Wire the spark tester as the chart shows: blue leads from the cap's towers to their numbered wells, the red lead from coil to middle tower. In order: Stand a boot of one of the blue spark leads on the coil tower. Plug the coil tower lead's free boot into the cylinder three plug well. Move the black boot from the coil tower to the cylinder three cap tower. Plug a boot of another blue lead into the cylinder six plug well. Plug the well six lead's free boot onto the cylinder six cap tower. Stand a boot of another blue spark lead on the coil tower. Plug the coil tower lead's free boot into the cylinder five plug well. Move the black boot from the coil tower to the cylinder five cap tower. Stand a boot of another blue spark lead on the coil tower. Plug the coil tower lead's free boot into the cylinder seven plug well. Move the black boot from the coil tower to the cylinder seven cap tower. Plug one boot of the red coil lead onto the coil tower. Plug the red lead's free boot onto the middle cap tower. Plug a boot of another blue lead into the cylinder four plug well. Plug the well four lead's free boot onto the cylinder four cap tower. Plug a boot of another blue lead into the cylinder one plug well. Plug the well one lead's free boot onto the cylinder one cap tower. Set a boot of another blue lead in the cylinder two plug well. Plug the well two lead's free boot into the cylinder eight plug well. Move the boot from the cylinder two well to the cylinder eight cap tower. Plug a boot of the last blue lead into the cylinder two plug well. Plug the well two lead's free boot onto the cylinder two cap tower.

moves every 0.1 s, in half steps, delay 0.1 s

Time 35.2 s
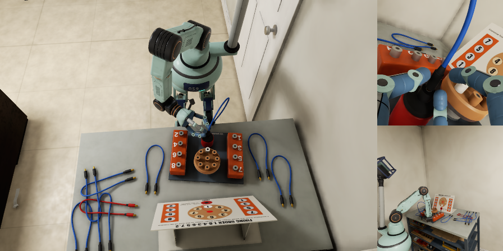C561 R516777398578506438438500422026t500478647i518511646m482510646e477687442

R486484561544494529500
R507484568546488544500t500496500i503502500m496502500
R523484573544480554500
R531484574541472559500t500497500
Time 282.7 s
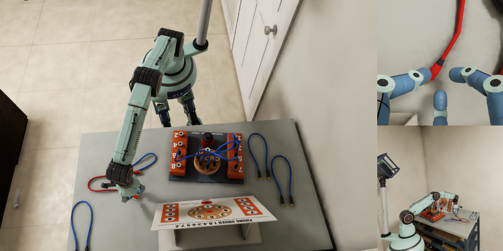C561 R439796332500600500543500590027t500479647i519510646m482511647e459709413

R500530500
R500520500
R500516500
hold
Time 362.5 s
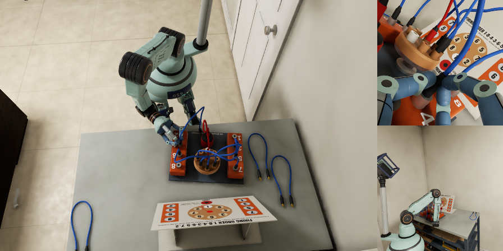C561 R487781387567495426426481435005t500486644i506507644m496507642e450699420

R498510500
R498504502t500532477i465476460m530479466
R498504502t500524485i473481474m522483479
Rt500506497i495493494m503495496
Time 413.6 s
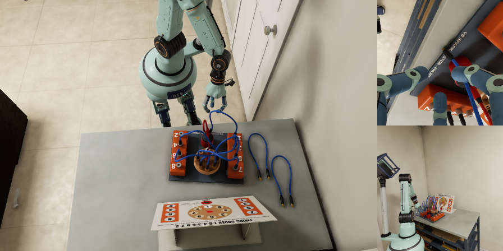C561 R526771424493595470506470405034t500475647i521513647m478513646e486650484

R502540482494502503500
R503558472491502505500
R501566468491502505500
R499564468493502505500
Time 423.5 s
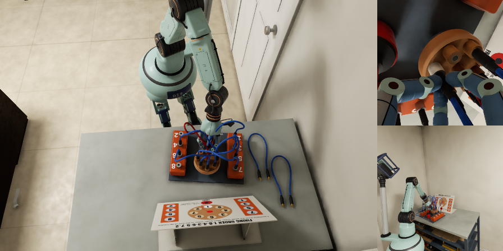C561 R520776377490589456478455413006t500494642i512510646m490506643e497660459

R498506498t500527479i460474457m537478462
R498506498t500518487i468478471m529483475
Rt500500499i488490491m509495494
Rt500486504i506501500m492504502
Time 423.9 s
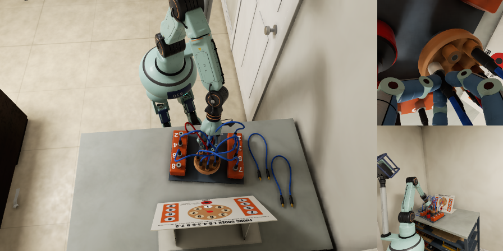C561 R519776377490590457478456413007t500493642i512509646m490506644e497660460

Rt500484504i508503501m490506503
Rt500484505i508503502m489507504
Rt500494501i505502501m491506502
Rt500500501i501500500m494504501
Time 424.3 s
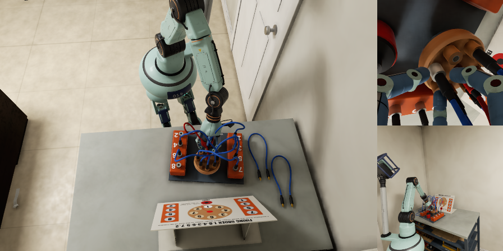C561 R519777377489590458478456413031t500476647i519511647m480511647e497660459

R500500500t500502500m497502501
hold
R500498500t500501499m501500500
R501490506m502499499
R503480512m503498499
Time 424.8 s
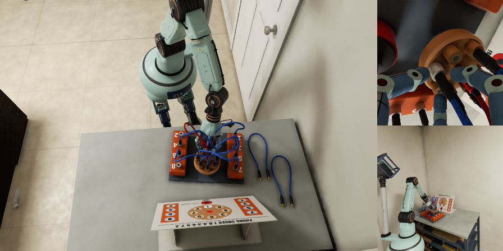C561 R519776377489590458478456413033t500477647i520511646m476514648e497660459

R509472527m503498499
R518472542m503498500
R535478550
R551486555m502499500
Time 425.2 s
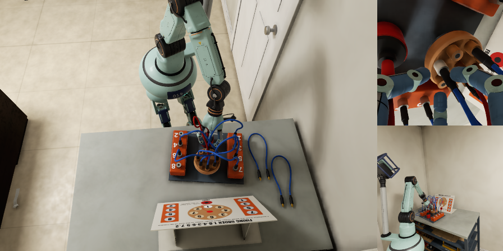C561 R522771383489590457478456413030t500478646i520511646m480512647e495657465

R556492562m501499500
R552494565
R530498543
hold
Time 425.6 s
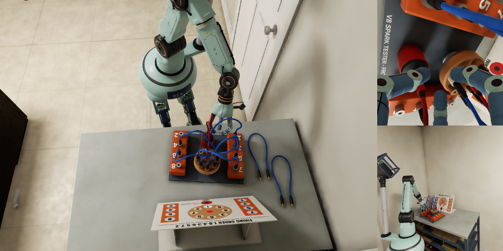C561 R533769396489590457478456413029t500478646i520511646m481511647e496655471

Rm499500500
R500500498
R501500508
R505498547
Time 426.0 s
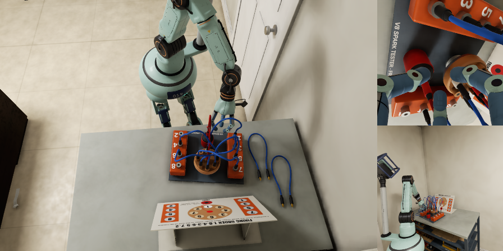C561 R534769398489590458478456413029t500478646i520511646m481511647e496655472

R508494585m502499499
R507492593t500504498i494497497m507496497
R504496577t500500501i499500500m501500500
R504500543t500506498i492496497m507496497
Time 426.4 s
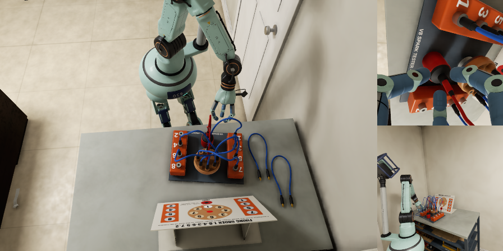C561 R535768412489590457478456413026t500479646i519511646m483510646e492652479

R501500512t500511495i486492493m514492493
Rt500499500i502501501m497502501
R500500500t500494503
B500501500
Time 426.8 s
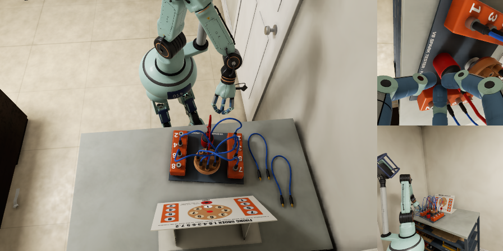C561 R536768418489590457478456413007t500486643i509505642m491505642e491651481

B501505500
Ri502501501 B503511500
B506519501
B508525501
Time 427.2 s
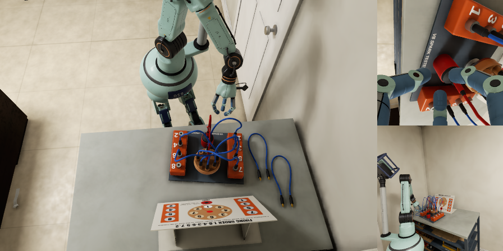C561 R537768418490590458478456413026t500479647i518511646m482510646e493651481

B509529501
B509531501
B509531501
B508528501
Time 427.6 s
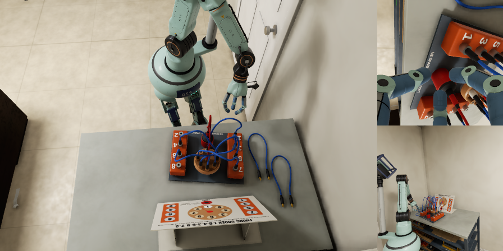C561 R550768421490590458478456413027t500479647i518511647m482511646e506651483

B506522501
B504516501
B502508500
hold
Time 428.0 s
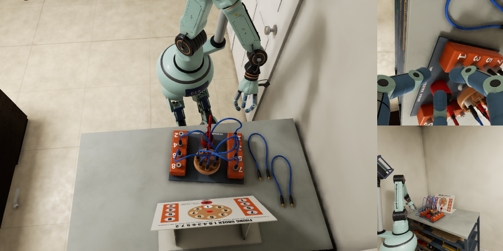C561 R562768423490590458478456413027t500479647i518511647m482511646e516651485

hold
hold
hold
hold
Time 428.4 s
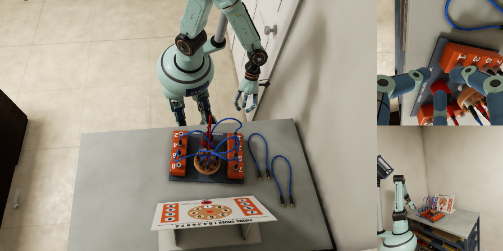C561 R561768423490590458478456413027t500479647i518511647m482511646e517651485

hold
hold
R521510474500496500500
R542520446502492500500
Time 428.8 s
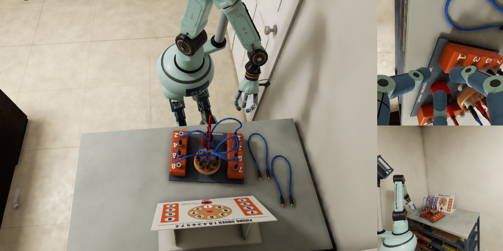C561 R562768423490590458478456413027t500479647i518511647m482511646e517651485

R560530424502490500500
R569534413502488500500
R572536407502486500500
R572536405500484498500
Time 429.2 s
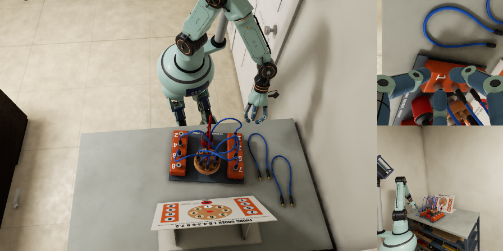C561 R574773408492591459485458411027t500479647i518511647m482511646e529658474

R574536405500484498500
R576536403500484498500
R576536405498486498500
R572534407498486498500
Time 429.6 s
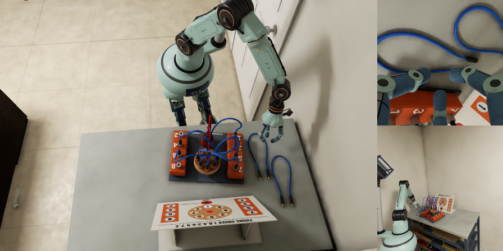C561 R590781387497591460495460409027t500479647i518511647m482511646e542670459

R563530420500486500500
R551524435500490500500
R528512463498494498500
R509504489
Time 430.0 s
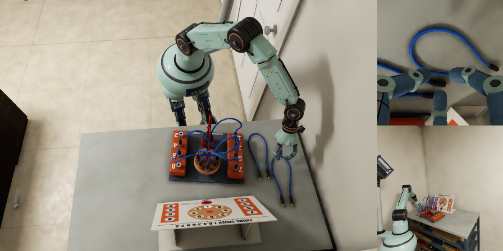C561 R604788370500592460503460408027t500479647i518511647m482511646e551686448

hold
hold
R502520498
R502542498
